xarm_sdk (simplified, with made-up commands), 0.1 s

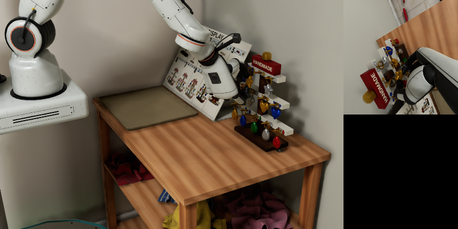R 687 -232 216, 90 35 -26, -13 -35 -93, 9, tips 24 46 154, 25 89 156, 9 64 92, -14 60 82, -31 59 74. Camera -146 -1335 726, 41 81 -42, 89 -45 -1
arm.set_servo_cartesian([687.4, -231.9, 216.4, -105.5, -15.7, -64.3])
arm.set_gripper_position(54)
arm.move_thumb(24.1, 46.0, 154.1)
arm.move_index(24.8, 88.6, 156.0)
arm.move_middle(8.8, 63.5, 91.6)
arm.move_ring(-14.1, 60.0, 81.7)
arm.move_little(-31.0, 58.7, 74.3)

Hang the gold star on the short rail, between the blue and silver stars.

arm.set_servo_cartesian([687.7, -229.9, 215.9, -105.5, -15.7, -64.3])
arm.set_gripper_position(0)
arm.move_thumb(24.5, 49.0, 152.7)
arm.move_index(25.3, 85.9, 155.1)
arm.move_middle(8.8, 63.6, 91.5)
arm.move_ring(-14.3, 60.3, 81.3)
arm.move_little(-30.2, 58.4, 74.7)
